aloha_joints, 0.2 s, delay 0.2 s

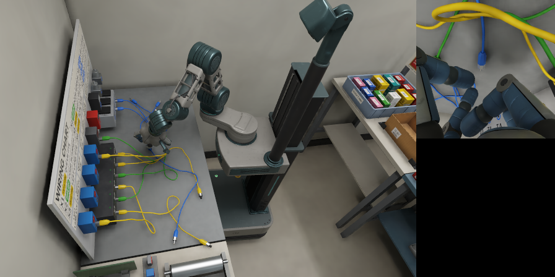R joints 32 -80 15 125 32 41 38, 494 23 898, 23 -35 -91, 95 -14 29, 43, tips 0 -31 128, -24 0 98, 0 31 157, -30 0 158. Torso joints 570. Base. Camera 415 835 1916, -15 -62 -77, -99 12 10
[0.563, -1.404, 0.266, 2.186, 0.564, 0.720, 0.664, 0.27, 0.000, -0.031, 0.128, -0.024, 0.000, 0.098, 0.000, 0.031, 0.157, -0.030, 0.000, 0.158, 0.570, 0.000, 0.000, 0.000]

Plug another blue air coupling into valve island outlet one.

[0.631, -1.487, 0.330, 2.145, 0.564, 0.725, 0.724, 0.27, 0.000, -0.031, 0.128, -0.023, 0.000, 0.098, 0.000, 0.031, 0.157, -0.030, 0.000, 0.158, 0.570, 0.000, 0.000, 0.000]
